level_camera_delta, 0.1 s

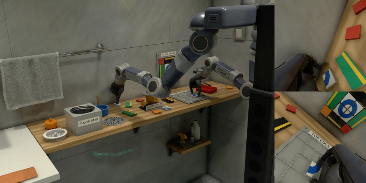R 345 546 1756, 0 100 0, -56 0 83, 27, tips 15 18 125, 15 75 125, 6 45 63, -10 43 56, -22 42 51. L -146 540 1663, -29 96 -2, 7 0 -100, 40, tips 15 -9 125, 15 -85 125, 6 -44 74, -10 -40 66, -22 -39 60. Base. Camera 1400, -1 29 96, 100 5 0

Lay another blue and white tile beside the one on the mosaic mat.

R522481514501508499504t500498500i500502500m500498507r500499504l501497504 L500503502500500502499t500500500i500500500m500500500r500500500l501500500 B500500500
